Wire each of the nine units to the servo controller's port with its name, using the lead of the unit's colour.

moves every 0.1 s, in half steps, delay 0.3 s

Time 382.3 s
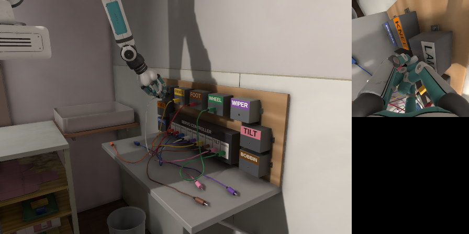C514 R480546549548581534575481437012t500487649i480506598m510513647r494511646l509503630e424406486

R506496500
R510496502
R514496503
R514498503
hold
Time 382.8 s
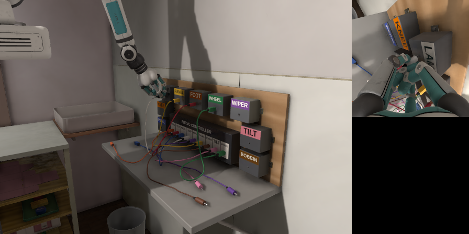C514 R480546549548581534575481437012t500487649i480506598m510513647r494511646l509503630e424406486

R511496503
hold
hold
hold
hold
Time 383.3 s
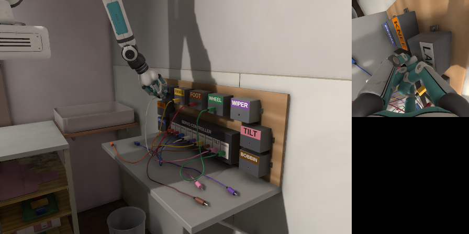C514 R481546549548581534575482437012t500486649i480506598m510513647r493509645l509503630e425406485

R500498500
R493498495
hold
R496496496
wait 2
R499498496
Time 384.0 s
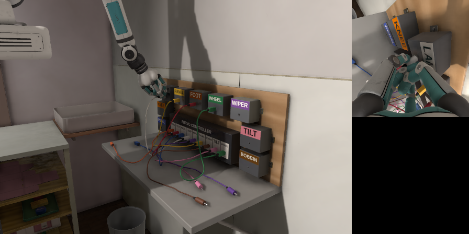C514 R481546549549581534575481437012t500486649i480506598m510513647r494510645l509503630e424406486

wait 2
Rt500493501m502503500r497503500
hold
Rt500493501m502503500
Rt500493501r497503500
Rt500493501r497503500
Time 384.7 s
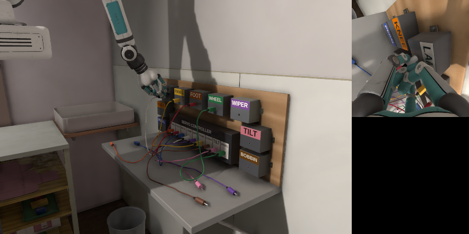C514 R480546549549580534575481437017t500483650i480506598m511514646r493512645l509503630e424406486

Rt500496500r497503501
Rt500501499
Rt500504498
Rt500505497
Rt500505497
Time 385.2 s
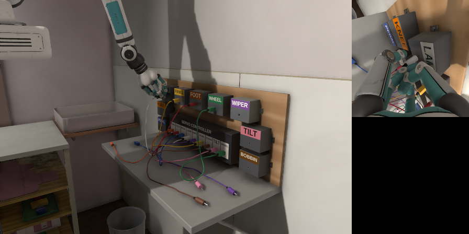C514 R480546549549580534575481437027t500475650i480506598m512516647r489516646l509503630e424406486

hold
hold
R499500499507512505500
R499502499511524509500
R499504499512528510500
R499504499514528509500
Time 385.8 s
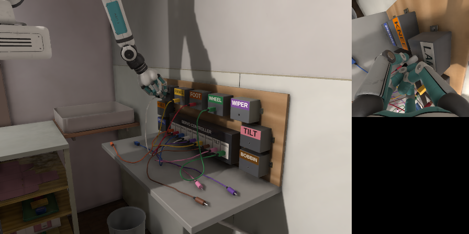C514 R480546549549580534574482436023t500482647i480506598m512516647r488516646l509503630e424406486

R499504499514528509500
R497502497512526508500
R497500497508516506500
hold
R500498497500502500500
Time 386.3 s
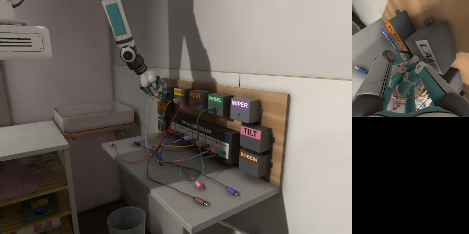C514 R480547549550581531556497417023t500482647i480506598m512516647r488516646l509503630e423407487

hold
hold
Rt500504501m498498500r502497500
Rt500510495r504494497
Rt500512494m498498500
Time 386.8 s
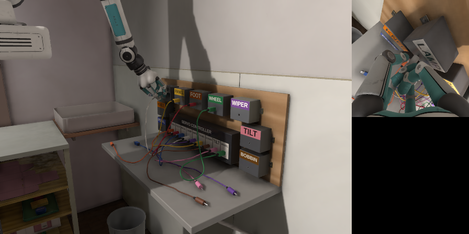C514 R480548549550581530551500414023t500482647i480506598m512516647r488516646l509503630e423407487

Rt500513492m498497500r504494497
Rt500512492r504494497
Rt500512491r504494496
Rt500511492m498497500r504493496
Rt500510493m499497500l500501500
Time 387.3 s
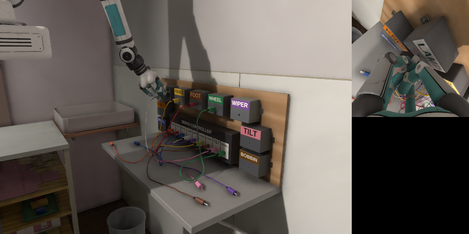C514 R480548549550581530552499414015t500490644i480506598m511515647r490514646l509503630e423407487

Rt500509494r503493496
R497498497m499496499l499501501
hold
hold
R499498499l500499500
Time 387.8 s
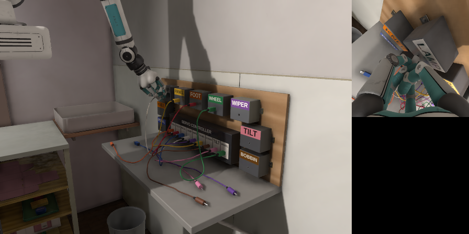C514 R480548549551581530551499414015t500492643i480506598m511516649r490515646l509503630e423408487

R500498500
R501498501l500498500
R503498503
R504496504r505493496l500500501
R507496505m501495499l500501500
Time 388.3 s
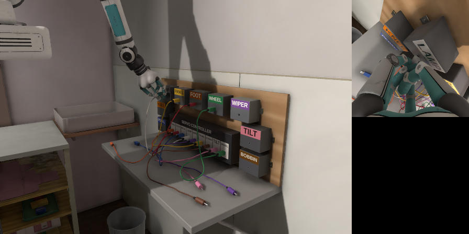C514 R480548549551581530551499414015t500492643i480506598m510517649r490515646l509503630e423408488

hold
hold
R511496506
R514498509
R516496512
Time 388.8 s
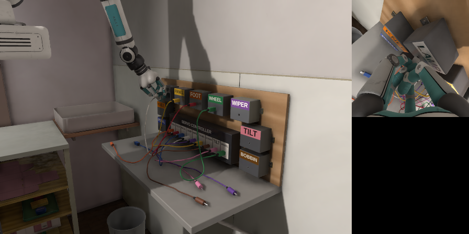C514 R480548550550581529551499414015t500493642i480506598m508518649r488515646l510503630e423408488

R519496512
R518496511m504493499
Rt500505497
Rr509493495
Rr509494495
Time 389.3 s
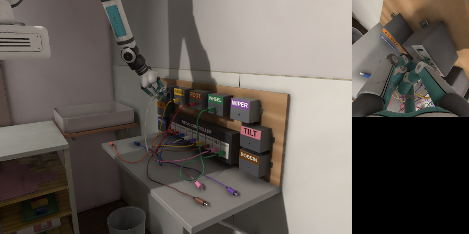C514 R481548551550582529551499414015t500495640i480506598m506519649r486515647l510504629e424409488

hold
R510496502
R503496497
R499496496
R497496494
R496496493
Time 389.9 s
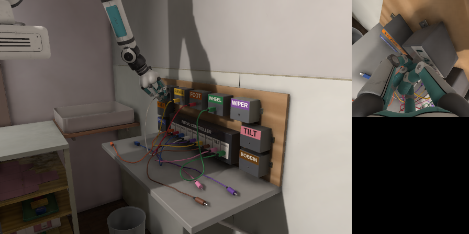C514 R481548551550581530551499414015t500494640i480506598m507519649r487515646l510503629e424409488

R496496493
hold
hold
Rt500486503m502492497r505493500
Rm505490496
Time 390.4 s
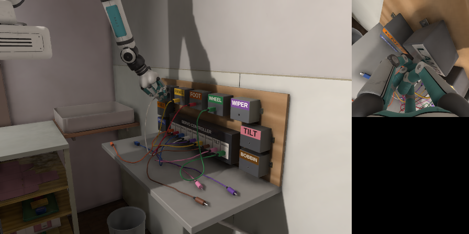C514 R481548551550581530551500414015t500494641i480506598m509519650r488516646l510503629e424408488

Rt500486503m507488496r505494500l499500501
Rt500492500m506487495r507493498l498500502
Rt500500499m502487494r508493496l497501503
Rt500503499m498487493r508493494l495501503
hold
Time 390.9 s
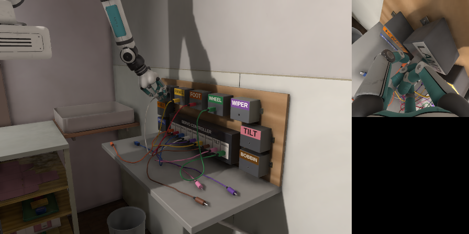C514 R481548550550581530551499414020t500481644i480506598m513515648r490512648l510503629e424408488

Rt500501501m495500499r500501498l498501501
Rt500500502m491500499r498504500l498501503
Rm488499498r497506500l497501504
Rm488495496r499504499l497500505
Rm489491493r502500497
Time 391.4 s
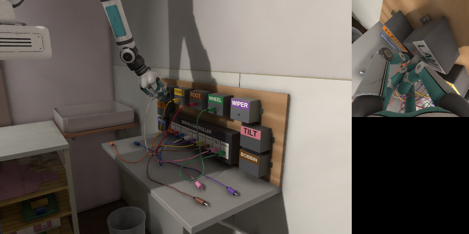C514 R481548550550581529551500414019t500482643i480506598m512515648r491512648l510503628e423408488

Rm494488492r505495496l499499501
Rm500487494r506492497l500499498
R499492493
R499482484m505499501r501497501l501500499
R495468477501494499500m506500501r501498501l501501499
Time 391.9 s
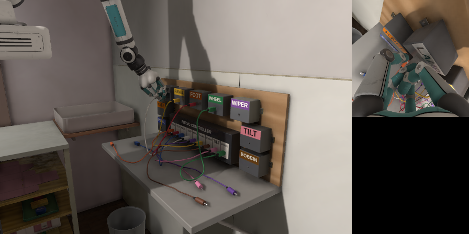C514 R481548550551581530551499414019t500481645i480506598m505515646r490515646l508503632e424408488

R487456471501488499500m506503502r500498501l501501499
R477458469501480499500t500499501m502502501r500499501
R467474470501476499500m499501500r500500499
R474492480500482500500t500499501r500501499
Rm498500500
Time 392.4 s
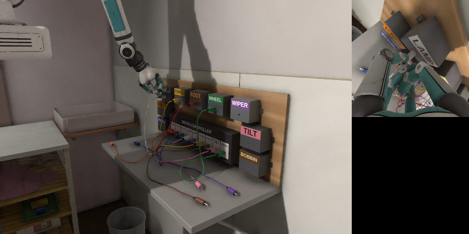C514 R479541546549580534557500418017t500481645i480506598m512512647r492511647l509503630e422400482

hold
hold
hold
R489494491501494499500
R478494485503488500500
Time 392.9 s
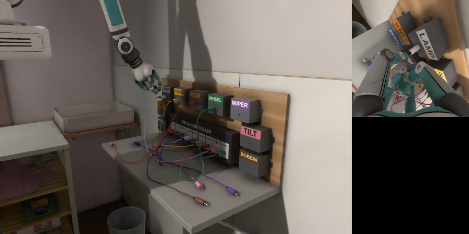C514 R475539544545580538565499424018t500480646i480506598m510513647r492511646l509503629e422398480

R463498480503478500500
R450500475503468497500
R443504473503464497500
R439508475501462499500
R439512477501462499500
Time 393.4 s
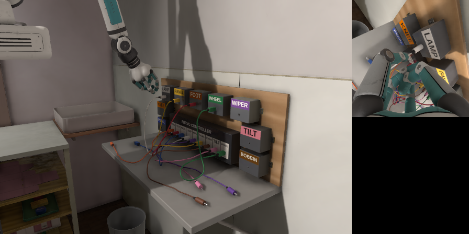C514 R470539542542580543572500430018t500480646i480506598m510513647r492511646l509503629e421396478

R440518479501462499500
R443526482501462499500
R447530486503462497500
R452538492504462499500
R458544498503460500500
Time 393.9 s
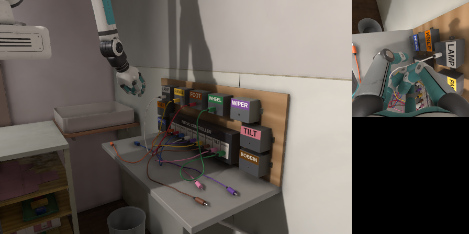C514 R452543536524578557593499462018t500480646i480506598m510513647r492511646l509503629e422396478

R466550504501460499500
R473554509503462497500
R483560508503464497500
R494562505503462497500
R508560500501462499500
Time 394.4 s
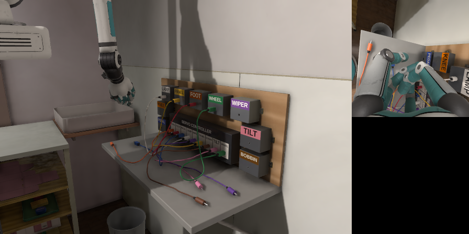C514 R440555536504577564600497498018t500480646i480506598m510513647r492511646l509503629e429408484

R520558492501462499500
R529554484501462499500
R535550479503462497500
R539546475503462497500
R541544474501462499500
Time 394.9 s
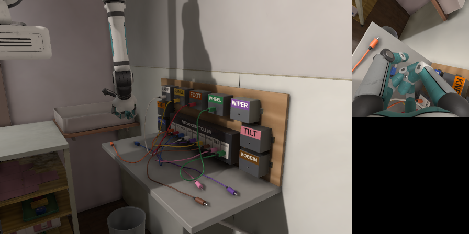C514 R441572537482576563594495532018t500480646i480506598m510513647r492511646l509503629e442425484

R545540472501462499500
R547536471503462497500
R544532471502464496500
R539530472500468497500
R534524477500480497500
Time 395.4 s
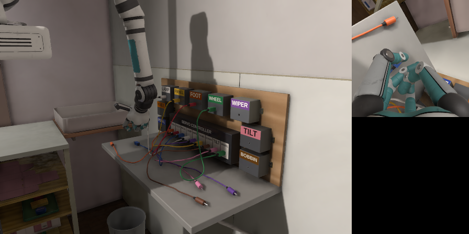C514 R452584531462575555577493563018t500480646i480506598m510513647r492511646l509503629e454441477

R526518481
R516510485500498500500
R509504489
R505500493
hold
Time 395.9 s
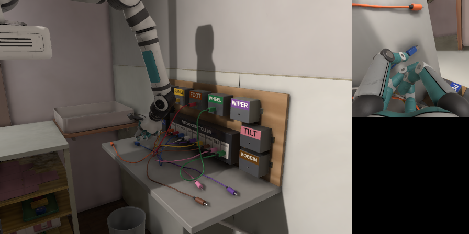C514 R460591525454575547564491577018t500480646i480506598m510513647r492511646l509503629e458449473

hold
R490502509499502501500
R479506522498504504500
R472514528495506507500
R472518528495508507500
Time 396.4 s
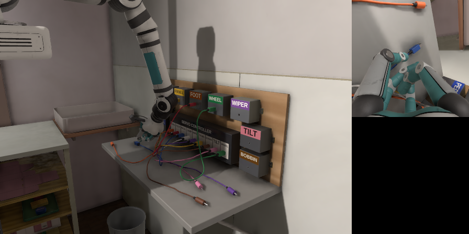C514 R461592524453575547563491577018t500480646i480506598m510513647r492511646l509503629e458451473

R475522523497506506500
R482522516497504503500
R490520507499502501500
R497514503
hold
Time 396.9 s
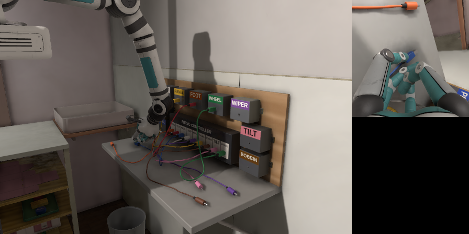C514 R455597531452574547567497574018t500480646i480506598m510513647r492511646l509503629e454457478

R499500499
Rr498501501
Rr496501502
Rt500503502r497501502
Rt500505501r502496500
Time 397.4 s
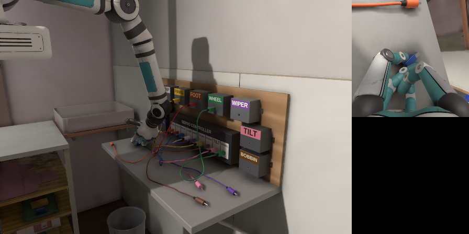C514 R454600532452574547568498573017t500480646i480506598m510513647r493511646l509503629e454459478

Rt500506500r504493495
Rt500508498r504493495
Rt500509497
Rt500509497
hold
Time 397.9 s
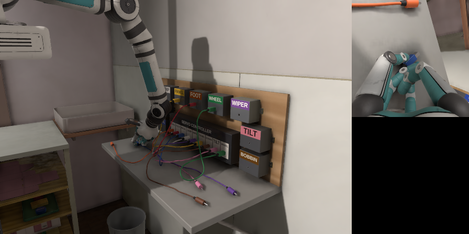C514 R454600532452574547568498573014t500483648i480506598m510513647r494510646l509503629e454459478

hold
hold
Rm500499499
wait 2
R500496497
R500494497
R500490497
